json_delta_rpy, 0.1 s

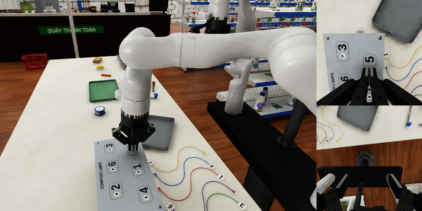R 363 -99 304, 0 0 -100, 0 -100 0, 85. L 710 173 115, 7 -15 -99, -99 -11 -5, 1. Camera 737 670 528, -18 -86 -48, -98 19 2

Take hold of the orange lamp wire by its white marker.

{"left": {"position": {"x": -1.4, "y": 0.0, "z": 8.9}, "rotation": {"roll": -0.3, "pitch": -0.9, "yaw": 0.0}, "grip": 0.00}}
